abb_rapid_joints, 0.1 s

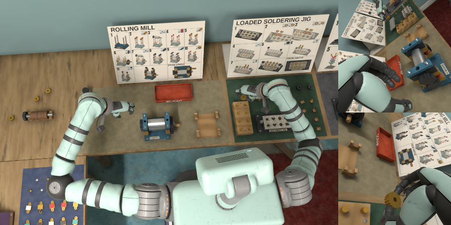R joints 36 43 -11 114 98 -105 22, 478 -191 125, 0 0 -100, 59 81 0, 10, tips 15 23 91, 16 54 92, 5 38 53. L joints 25 85 -3 112 141 -89 -14, 414 323 213, 0 -1 -100, -34 94 -1, 34, tips 13 -16 105, 18 -63 105, 3 -63 106. Torso joints 227. Base. Camera 15 183 1364, 32 -3 -95, -8 -100 1
T_ROB_R: MoveAbsJ [36.2,43.0,-11.0,114.3,98.4,-105.3,22.2], vmax, fine, tool0;
T_ROB_R: g_MoveTo 10.4;
T_ROB_R: Set_thumb [14.5,22.7,90.6];
T_ROB_R: Set_index [15.5,53.8,91.7];
T_ROB_R: Set_middle [5.1,37.8,53.0];
T_ROB_L: MoveAbsJ [25.0,84.5,-2.8,111.6,140.8,-89.4,-14.3], vmax, fine, tool0;
T_ROB_L: g_MoveTo 34.0;
T_ROB_L: Set_thumb [12.9,-16.0,104.7];
T_ROB_L: Set_index [17.9,-62.5,105.5];
T_ROB_L: Set_middle [3.3,-62.7,105.6];
Set_torso [226.9];
Set_base [0.0,0.0,0.0];

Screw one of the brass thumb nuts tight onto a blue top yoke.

T_ROB_R: MoveAbsJ [40.9,39.5,-15.7,113.1,101.4,-106.6,19.4], vmax, fine, tool0;
T_ROB_R: g_MoveTo 0.0;
T_ROB_R: Set_thumb [15.2,30.5,87.3];
T_ROB_R: Set_index [16.8,43.7,87.2];
T_ROB_R: Set_middle [5.1,37.8,52.9];
T_ROB_L: MoveAbsJ [24.9,84.5,-2.7,111.6,140.8,-89.3,-14.4], vmax, fine, tool0;
T_ROB_L: g_MoveTo 34.7;
T_ROB_L: Set_thumb [13.0,-15.9,104.7];
T_ROB_L: Set_index [17.9,-62.6,105.4];
T_ROB_L: Set_middle [3.3,-62.7,105.5];
